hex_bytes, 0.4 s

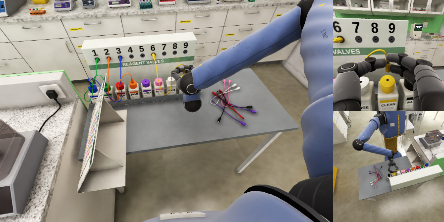R 98 515 728, -5 3 100, 100 5 5, 2, tips 0 -16 159, 15 4 160, -15 13 161. Base. Camera 1508, 0 77 64, 100 0 0

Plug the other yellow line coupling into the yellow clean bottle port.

7B480980E80074E829FFF800800800800800800800800800800800800
